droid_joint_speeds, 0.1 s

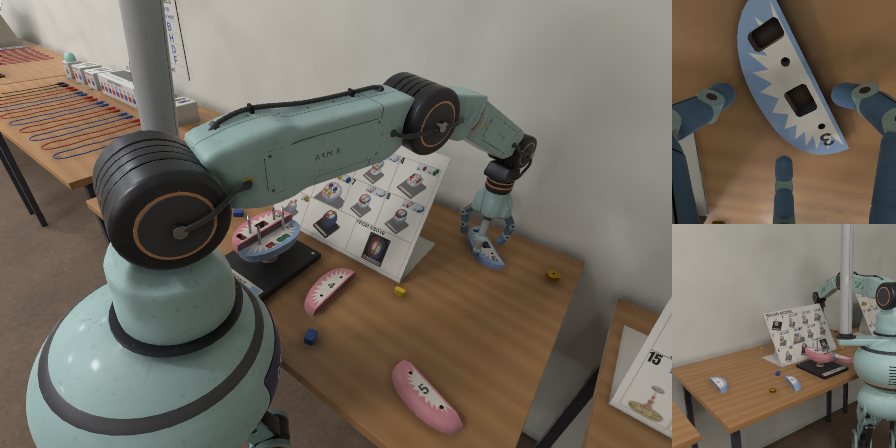R joints -26 74 39 -3 62 94, 614 310 36, 0 0 -100, 40 -92 0, 88, tips 0 -52 147, 45 26 147, -45 26 147. Torso joints 311. Base. Camera 119 -366 598, 14 80 -58, 99 -14 4

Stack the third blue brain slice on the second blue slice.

[0.00, 0.15, -0.16, 0.00, 0.04, 0.04, 0.38, 0.000, 0.000, 0.000, 0.000, 0.000, 0.000, 0.000, 0.000, 0.000, 0.000, 0.000, 0.000, 0.00]
